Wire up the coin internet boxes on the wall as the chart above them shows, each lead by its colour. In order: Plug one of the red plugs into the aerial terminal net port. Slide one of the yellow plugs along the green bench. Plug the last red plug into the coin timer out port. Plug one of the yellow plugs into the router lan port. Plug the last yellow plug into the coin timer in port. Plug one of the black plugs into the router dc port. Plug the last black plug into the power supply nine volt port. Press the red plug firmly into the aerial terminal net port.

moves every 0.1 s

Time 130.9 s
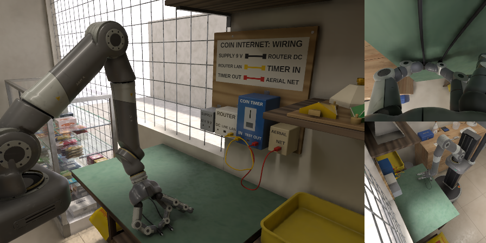C516 R484653434539585464582486556004t500482658i530622659m500510660r470622659e448496446

R500499500t500518488i500492506m500472478r500492506
R499494501t500516489i500492506m500474481r500492506
R498486504t500513491i500492506m500479485r500492506
R497476506t500510494i500492505m500484490r500492505
R497467508t500508495i500492505m500487492r500492505
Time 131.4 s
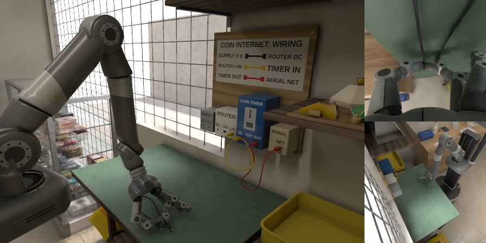C516 R483646436539585464582486556004t500483658i530610668m500510660r470610669e444491443

R496458511t500509495i500492505m500485491r500492505
R495451514498500500500t500511493i500492505m500482488r500492505
R494448516493498499500t500513492i500492504m500480486r500493504
R493449519488496499500t500514491i500493503m500477484r500496502
R491450524484494498500t500516489i500495502m500474481
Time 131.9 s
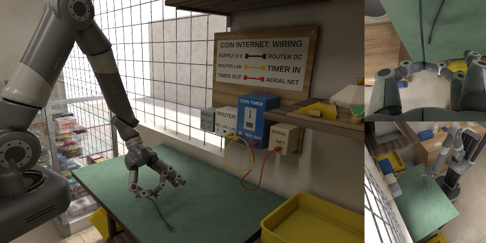C516 R480620444542581459579489560004t500483658i530598675m500510660r470599675e428477431

R489452527482493498500t500518488i500496502m500472479r500499500
R488454531481492498500i500498501r500499500
R487457534481491497500t500520487m500471479r500498500e491505516
R485461537482490497500r500497501e492507520
R484464540482488498500
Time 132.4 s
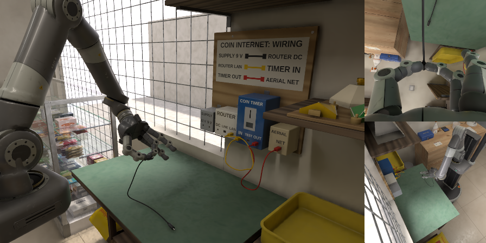C516 R473594461554563444568508573003t500483659i530595676m500509660r470596676e419477437

R483467543483486499500
R482471544484485499500
R481471544485484499500
R481472545485482500500
R481472545486480500500
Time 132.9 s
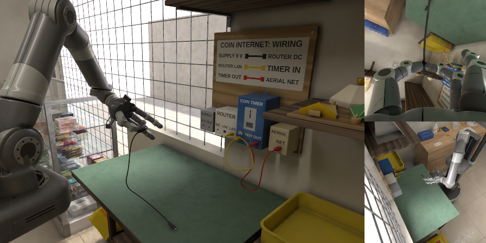C516 R463577485571547447544531585003t500483659i530595676m500509661r470595676e410480446

R481471545487480500500
R482471544487480501500
R483472545487479501500
R487473546487480502500
R495476546487483502500
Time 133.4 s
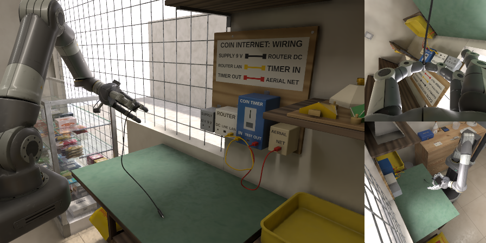C516 R454561510586539467509553585003t500483659i530595676m500509661r470595676e401481450

R514486541486486503500
R532498532485489504500
R546511516485492504500e519512514
R551520503485493504500e524509509
R552524495486493504500
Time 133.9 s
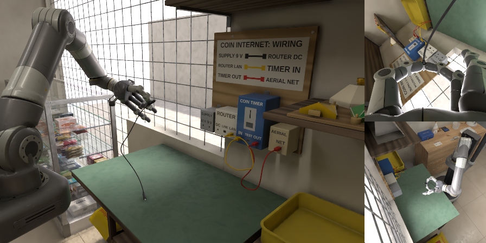C516 R468560524589537472491572568003t500483659i530595676m500509661r470595676e407487457

R551525491487493504500
R551526490487494504500
R551526490488494504500
R551527490489494504500
R551526489490495504500
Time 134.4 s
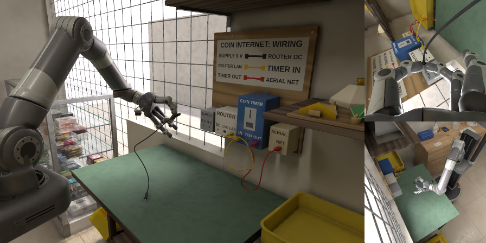C516 R499575520589537473478587544003t500483659i530595676m500509661r470595676e419492461

R551526489491496503500e528515503
R551526490493496503500
R548525491496497502500t500521485m500471479
R541522491
R531517493500499500500
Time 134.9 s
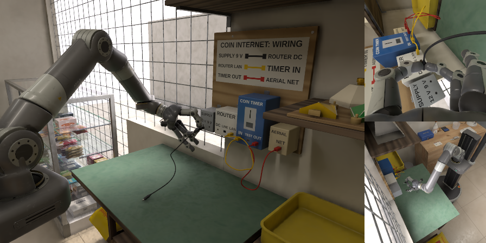C516 R525588515589537472472591532003t500483659i530595676m500510661r470595676e432501464

R521511495
R510505498
Rt500518486i500499500m500472479r500499500
R500500499t500515489i500496501m500476484r500496502
Rt500512491i500494502m500481488r500494503
